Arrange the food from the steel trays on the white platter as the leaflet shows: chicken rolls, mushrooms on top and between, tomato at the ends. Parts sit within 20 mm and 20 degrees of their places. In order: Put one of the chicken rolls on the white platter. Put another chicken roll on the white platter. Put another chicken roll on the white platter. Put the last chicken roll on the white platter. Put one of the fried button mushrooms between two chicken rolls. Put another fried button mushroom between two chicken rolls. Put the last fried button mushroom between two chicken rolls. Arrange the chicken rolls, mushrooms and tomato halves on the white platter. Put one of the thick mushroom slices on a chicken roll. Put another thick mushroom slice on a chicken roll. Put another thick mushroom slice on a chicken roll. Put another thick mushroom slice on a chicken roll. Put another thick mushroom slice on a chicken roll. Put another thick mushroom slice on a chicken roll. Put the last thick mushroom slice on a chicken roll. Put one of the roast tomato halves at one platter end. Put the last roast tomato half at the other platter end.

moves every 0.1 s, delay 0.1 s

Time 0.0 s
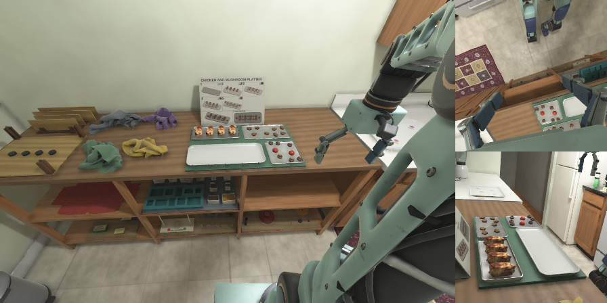C543 R586595341500600500400500501138e541503269

hold
B503500500
B513499502
B525498503
B538498505
B548498506
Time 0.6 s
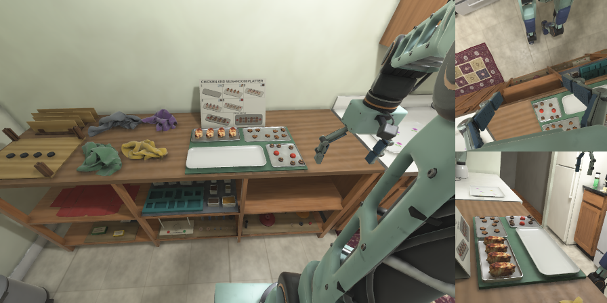C543 R586595341500600500400500501138e541503267

B555497507
B561496507
B564496507
B564497507
B562497508
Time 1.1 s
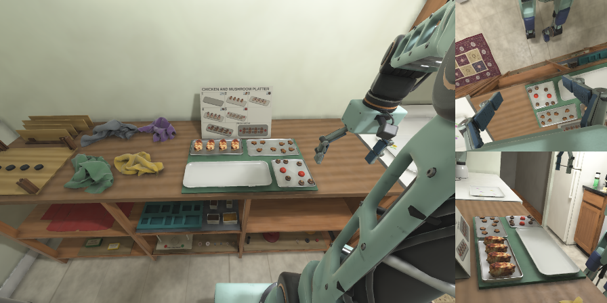C543 R586595341500600500400500501138e541503265

B557497507
B548497506
B538498505
B527499504
B516499502
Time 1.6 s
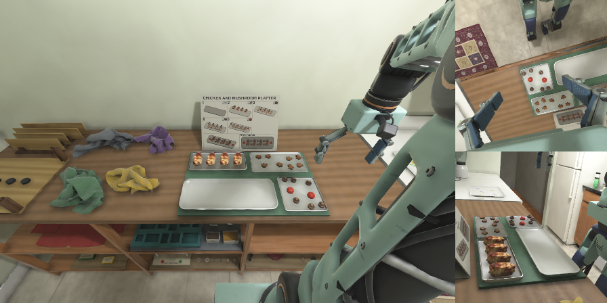C543 R586595341500600500400500501138e541503267

hold
hold
hold
hold
hold
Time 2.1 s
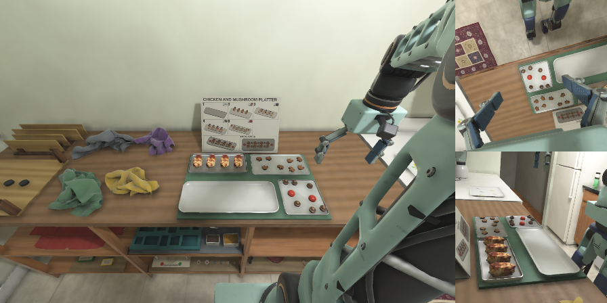C543 R587595341500600500400500501138e541503269

hold
hold
R486505508500500500460
R470511516500500500460
R454517525500499500460
R446520529500499500460
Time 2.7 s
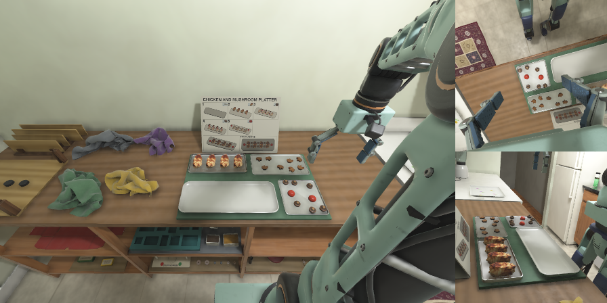C543 R580597344500600500400500501132e540503270

R442521532500499500460
R441521532501499500460
R441521532501499500464
R441521531
R441521532
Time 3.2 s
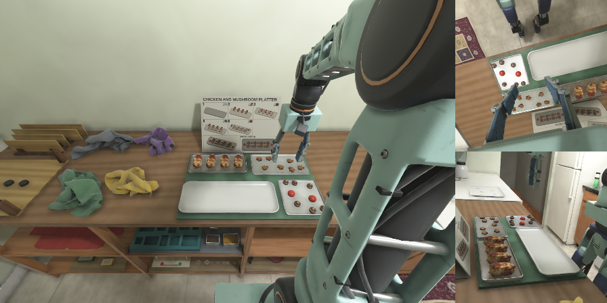C543 R553607359501600500400501499070e536505281

R442521532501499501500
R442521532
R442521532501499501500
R441522532501499501500
R442522532501499501500
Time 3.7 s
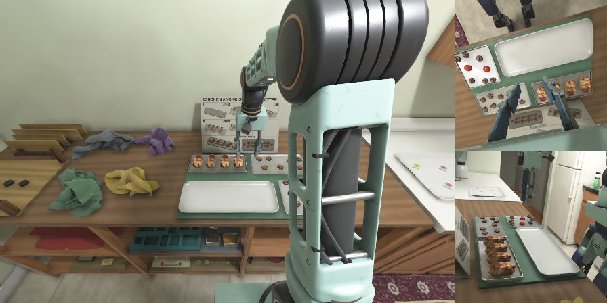C543 R518620378501600499400501498056e525513299

R442521532501499501500
R442521532
R442522532501499501500
R444524532
R445528532
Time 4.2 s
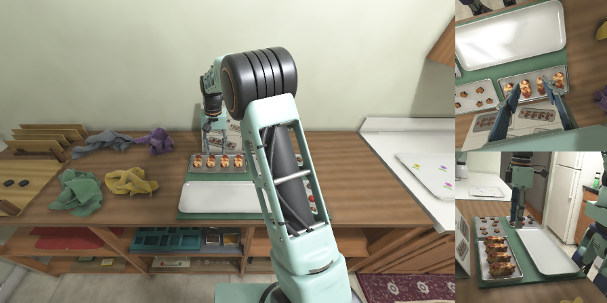C543 R487632395501600499400501496056e511530317

R449532529501499500500
R464534521
R480532512
R494520506
R499509503
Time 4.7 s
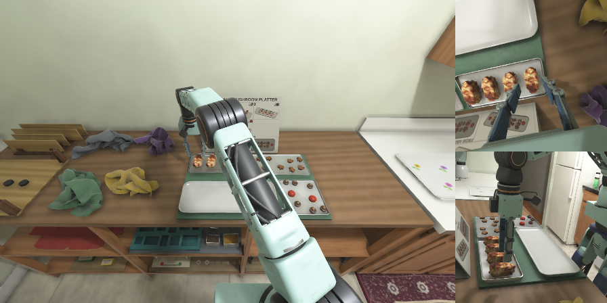C543 R464648407501600499400501495056e498556330

R501502502
R501501501501500501500
hold
hold
hold
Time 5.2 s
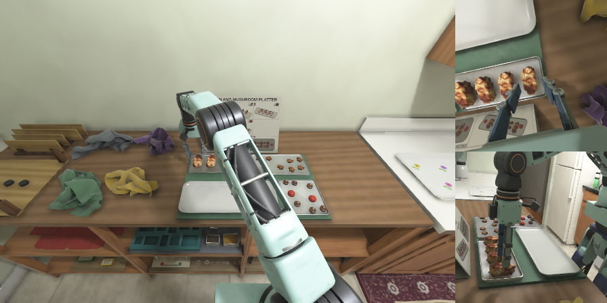C543 R464651408500600500400500495056e498556331

hold
R501511500
R502521500500501500500
R502522500
R501515501
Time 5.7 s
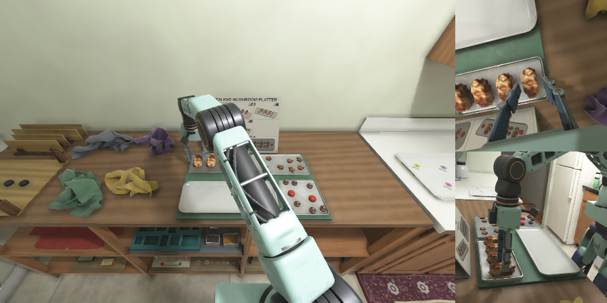C543 R464657408500600500400500496056e498558331

R500509500
R500505500
hold
hold
R500500500500500500483
hold
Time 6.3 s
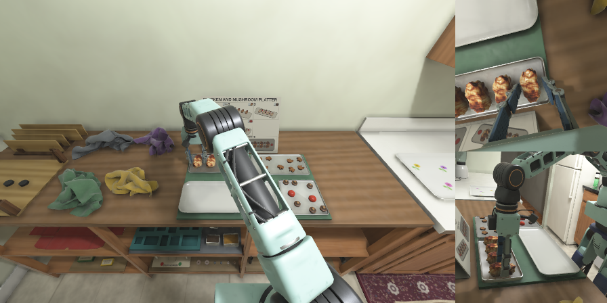C543 R464660408500600500400500496056e498560332

hold
hold
hold
hold
hold
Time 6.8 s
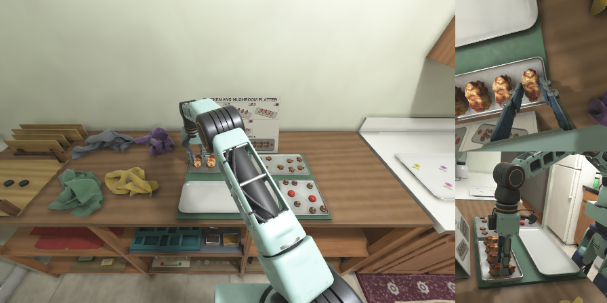C543 R464660408500600500400500496040e498560332

hold
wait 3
R500483500
R501466497
R503462481
R507473461500501500500e502449470
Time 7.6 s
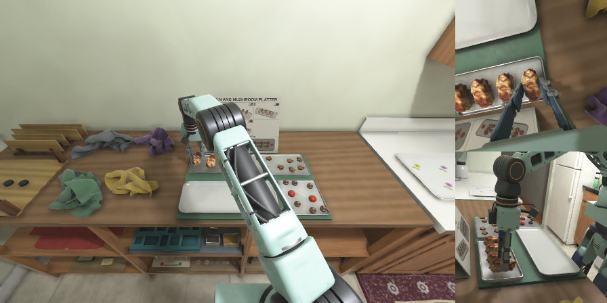C543 R465653407500600500400500496039e498556330

R509485447
R510493440499501499500
R511498437499502499500
R511502438
R511509440499501500500
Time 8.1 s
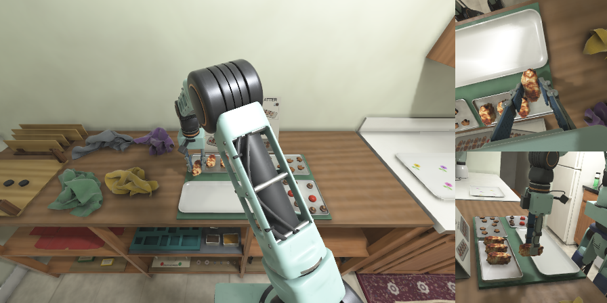C543 R469646380500600501400500499039e501529312

R510515448
R506519466498501499500
R503518485
R501512496
hold
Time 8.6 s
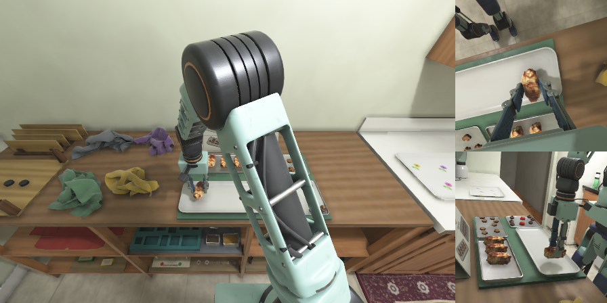C543 R473652359500600501400500500039e503522303

hold
R500507499
R501514498
R501514498
R500509499
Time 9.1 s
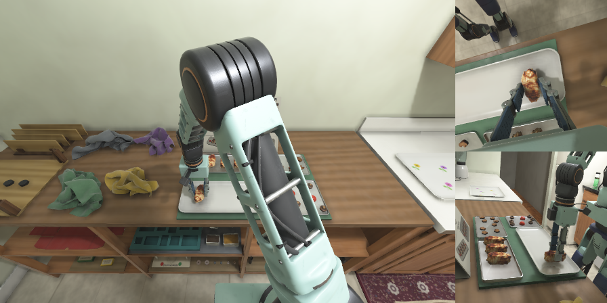C543 R474657357500600500400500500039e501523304

R500505499
R500502500500500500513
hold
hold
hold
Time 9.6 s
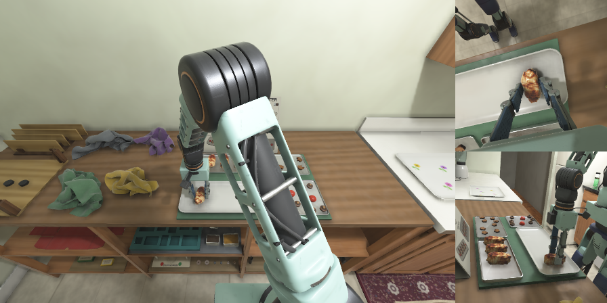C543 R474660357500600500400500500049e501525305

hold
hold
R500489500
R501477502500500500503
R502470513
R504472528500501500500
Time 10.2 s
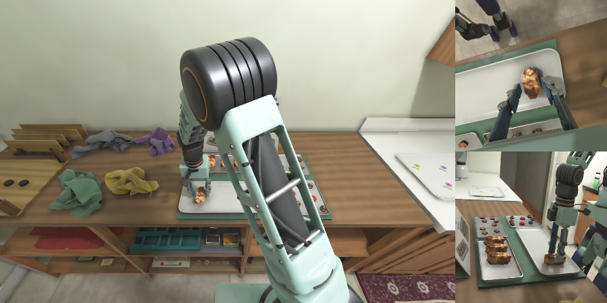C543 R474655358500600500400500500054e502522303

R506482545500503500500
R508492556500503500500
R509498560500503500500
R509500560500503500500
R509502560501503500500
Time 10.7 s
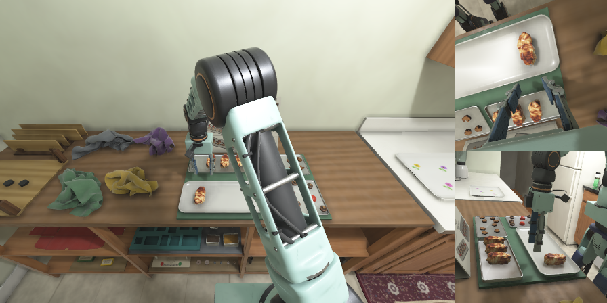C543 R477647381500600499400500504056e504529313

R509504557501503501500
R507508544
R504511529
R500509514
R500506505
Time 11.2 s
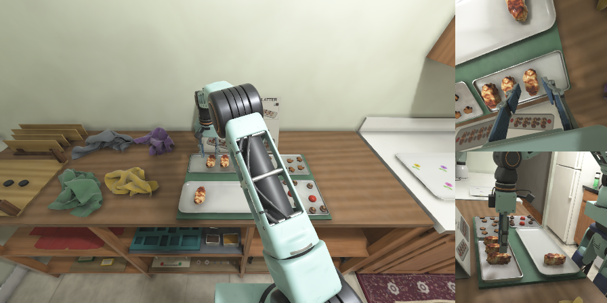C543 R481650407500600499400500508056e505548329

hold
hold
hold
hold
hold
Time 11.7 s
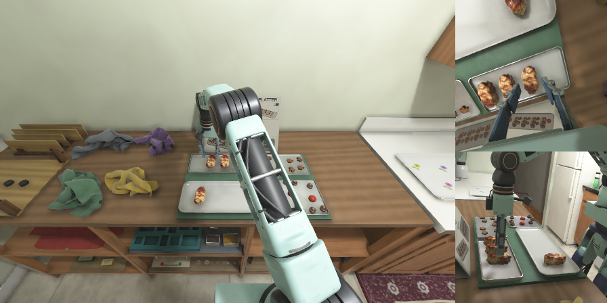C543 R481651408500600500400500508056e505549330

R500510499
R500520499
R500521499
R500515500
R500509500
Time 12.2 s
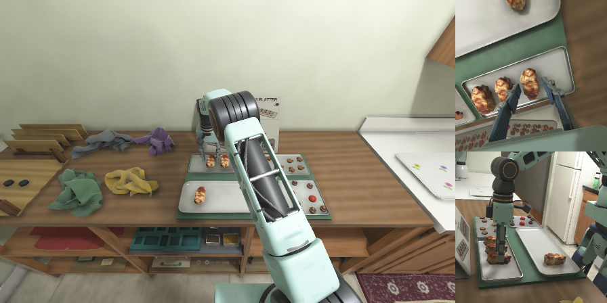C543 R481658408500600500400500508056e505551331

R500505500
hold
hold
R500500500500500499483
hold
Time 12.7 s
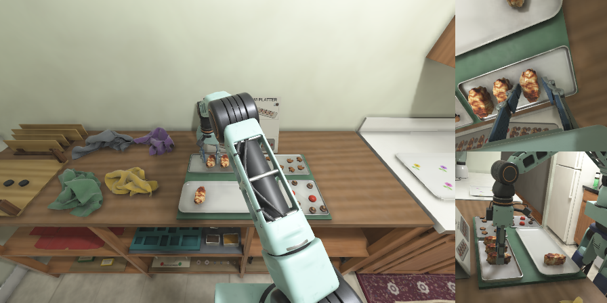C543 R481660408500600500400500508056e504552332

R500500500500500500500
hold
hold
hold
hold
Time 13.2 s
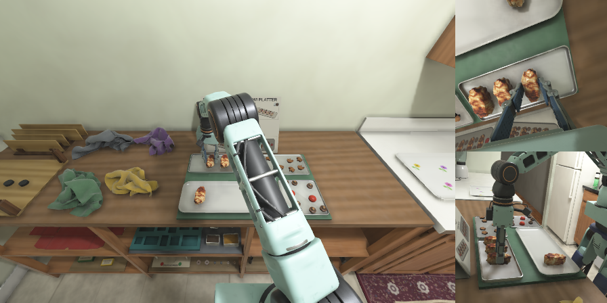C543 R481660408500600500400500508040e504552332

hold
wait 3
R500483500
R501466496
R505463480
R509473461500498500500
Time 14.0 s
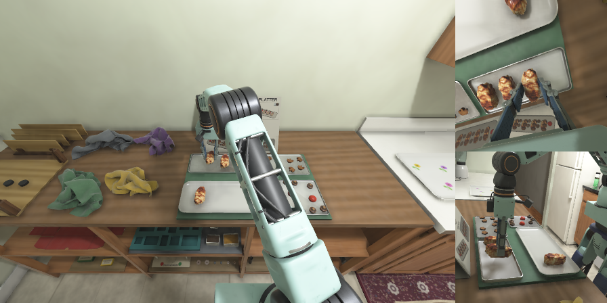C543 R482651406500600500400500508039e505548330

R512484447500497500500
R514493440499497500500
R515499437499497499500
R515501439499497499500
R514508442499497500500
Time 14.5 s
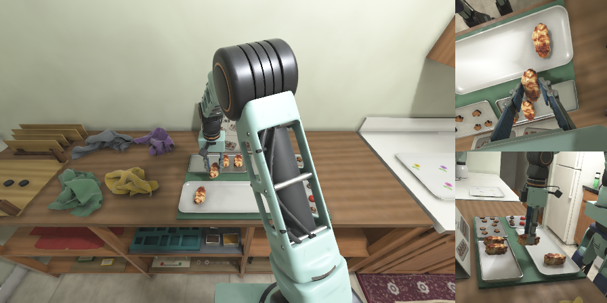C543 R489646376500600501400500503039e510525311

R513515449
R509520466
R504519485499499499500
R501512496
R500504499
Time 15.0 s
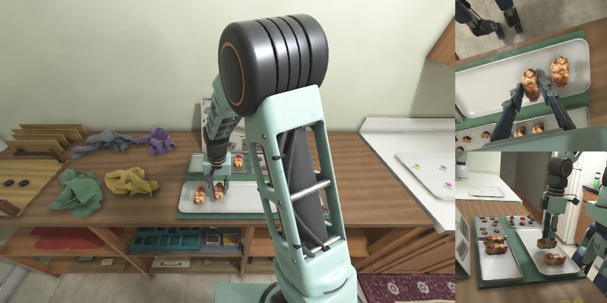C543 R493653358500600501400500500039e513518302

hold
hold
R500507500
R500513500
R500514500
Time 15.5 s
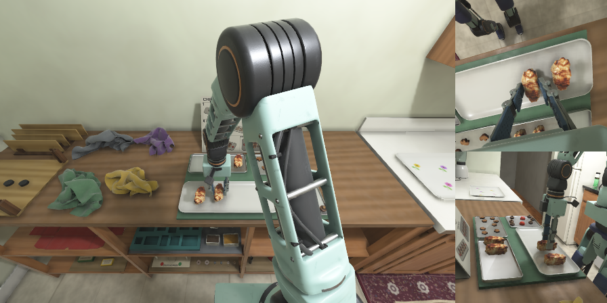C543 R493656358500600500400500500039e512519304

R500509500
R500505500
R500502500500500500514
hold
hold
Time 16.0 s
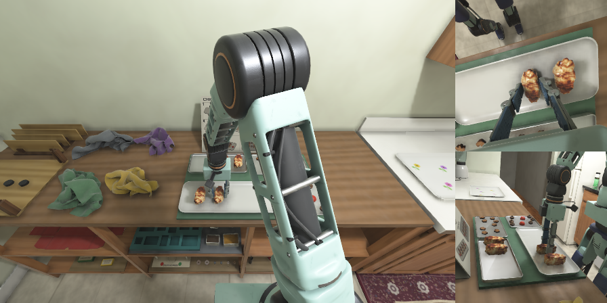C543 R493660358500600500400500500047e511521306

hold
hold
hold
R500489500
R500477502500500500503
R501471513
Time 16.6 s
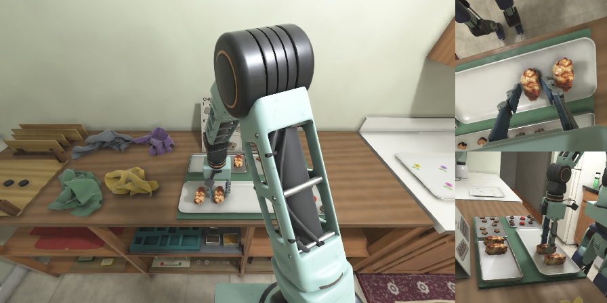C543 R493657358500600500400500500053e511520305

R503472528
R505482544e500509515
R506492554e497519527
R505498559e498526534
R506500561e500530535
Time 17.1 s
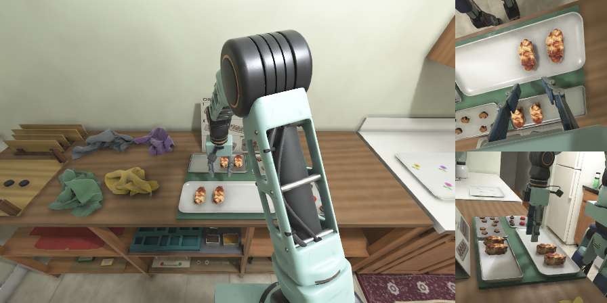C543 R496647378501600500400501500056e513522309

R506502559e500534535
R506504557e501537534
R505508543e501531527
R503511528
R501509513
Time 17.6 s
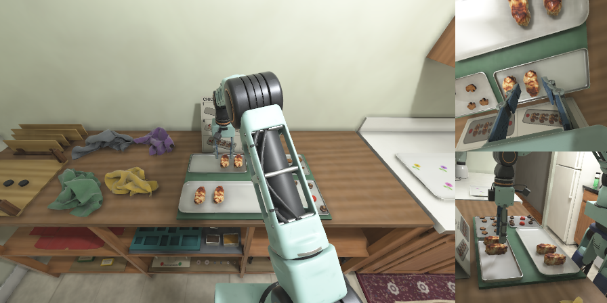C543 R498649405501600499400501500056e513540327

R500506505
hold
hold
hold
hold
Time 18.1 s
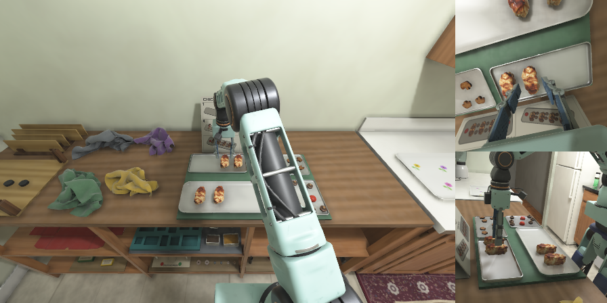C543 R499651408500600500400500500056e513544330

hold
R500511500500499501500
R499521499500497501500
R499522499
R499515499
R500508500
